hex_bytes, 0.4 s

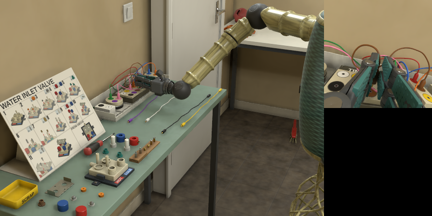R -109 809 2122, -85 0 53, 53 0 85, 10. Base. Camera 906, 0 41 91, 100 0 0

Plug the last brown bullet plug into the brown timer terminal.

78B8068048018017EDFFF800800800
